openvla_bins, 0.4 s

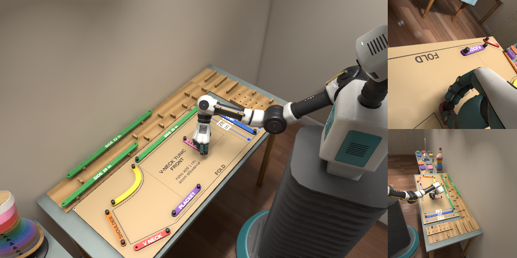R 51 95 1552, -1 69 72, -16 71 -68, 18, tips 15 31 124, 24 64 125, 6 64 125, -10 43 56, -22 41 51. Base. Camera 1248, 0 -66 -75

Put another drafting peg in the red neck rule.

129 118 117 128 128 128 54 128 127 128 128 128 128 128 128 128 128 128 133 128 127 131 128 128 128
